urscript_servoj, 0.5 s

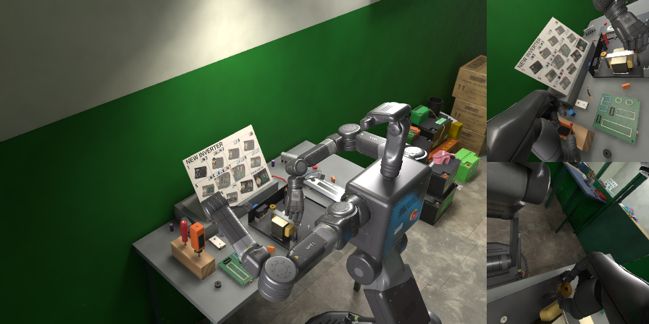R joints 80 16 -94 99 109 -61 -56, 299 73 117, 1 -1 -100, -65 76 -1, 11, tips 14 29 124, 16 64 125, 7 44 66, -10 40 59, -21 40 53. L joints 77 97 -66 108 113 -68 -31, 358 430 274, 0 0 -100, -75 66 0, 20, tips 17 -22 107, 17 -72 108, 6 -43 74, -10 -40 66, -21 -39 59. Torso joints 362. Base. Camera -526 1189 1375, 58 -57 -57, -70 -71 -1
servoj([1.3973, 0.2798, -1.6442, 1.7347, 1.8940, -1.0686, -0.9715]) # right
rq_move(227) # right
set_thumb([0.014, 0.029, 0.124]) # right
set_index([0.016, 0.064, 0.125]) # right
set_middle([0.007, 0.044, 0.066]) # right
set_ring([-0.010, 0.040, 0.059]) # right
set_little([-0.021, 0.040, 0.053]) # right
servoj([1.3437, 1.6891, -1.1475, 1.8902, 1.9751, -1.1802, -0.5412]) # left
rq_move(201) # left
set_thumb([0.017, -0.022, 0.107]) # left
set_index([0.017, -0.072, 0.108]) # left
set_middle([0.006, -0.043, 0.074]) # left
set_ring([-0.010, -0.040, 0.066]) # left
set_little([-0.021, -0.039, 0.059]) # left
set_torso([0.362])
set_base([0.000, 0.000, 0.0000])

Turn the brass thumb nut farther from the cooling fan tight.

servoj([1.4496, 0.4031, -1.7525, 2.0559, 1.2120, -0.7916, 0.2464]) # right
rq_move(255) # right
set_thumb([0.018, 0.044, 0.120]) # right
set_index([0.018, 0.050, 0.121]) # right
set_middle([0.007, 0.045, 0.063]) # right
set_ring([-0.011, 0.042, 0.056]) # right
set_little([-0.021, 0.041, 0.051]) # right
servoj([1.3434, 1.6904, -1.1479, 1.8900, 1.9757, -1.1798, -0.5427]) # left
rq_move(199) # left
set_index([0.016, -0.072, 0.108]) # left
set_middle([0.006, -0.044, 0.074]) # left
set_ring([-0.010, -0.040, 0.065]) # left
set_little([-0.021, -0.039, 0.060]) # left
set_base([0.000, 0.000, -0.0002])
